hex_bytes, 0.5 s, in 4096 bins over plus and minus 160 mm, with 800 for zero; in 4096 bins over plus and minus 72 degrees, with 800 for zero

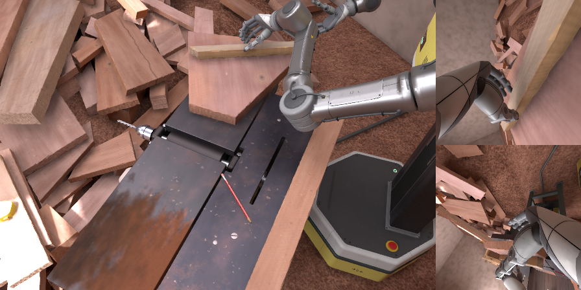R 365 832 1293, -98 -21 -4, -21 97 -12, 104, tips 9 -10 133, 25 113 135, 7 113 135, -11 113 131. L 102 816 1094, -70 70 -13, 9 -10 -99, 39, tips 12 -11 134, 23 -67 132, 4 -65 128, -13 -63 124. Camera 1678, 0 79 61, 100 0 0

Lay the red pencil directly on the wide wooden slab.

8008008008008008000008008008008008008008008008008008008005AF9396928008008003E47EF8747FA8056D88168236A483C81668A835
